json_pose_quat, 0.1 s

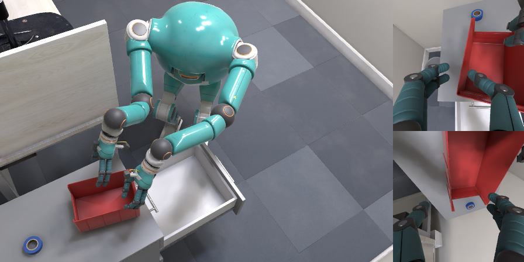R 744 -189 473, 41 -22 -88, 78 58 22, 111, tips 0 -65 147, 12 63 147, -12 63 148. L 820 -53 460, 55 -36 -75, -73 -64 -23, 34, tips 0 26 145, 12 -25 147, -12 -25 146. Camera 1303 201 1711, -55 -6 -83, -23 97 8
{"right": {"position": [0.744, -0.189, 0.473], "rotation": [0.241, 0.457, 0.856, 0.002], "gripper": 0.111, "thumb": [0.000, -0.065, 0.147], "index": [0.012, 0.063, 0.147], "middle": [-0.012, 0.063, 0.148]}, "left": {"position": [0.820, -0.053, 0.460], "rotation": [0.039, 0.836, -0.421, 0.349], "gripper": 0.034, "thumb": [0.000, 0.026, 0.145], "index": [0.012, -0.025, 0.147], "middle": [-0.012, -0.025, 0.146]}}

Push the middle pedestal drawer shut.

{"right": {"position": [0.736, -0.163, 0.487], "rotation": [0.240, 0.457, 0.856, 0.002], "gripper": 0.126, "thumb": [0.000, -0.074, 0.146], "index": [0.012, 0.072, 0.147], "middle": [-0.012, 0.073, 0.147]}, "left": {"position": [0.792, -0.020, 0.448], "rotation": [0.057, 0.840, -0.420, 0.339], "gripper": 0.033, "middle": [-0.012, -0.024, 0.146]}}
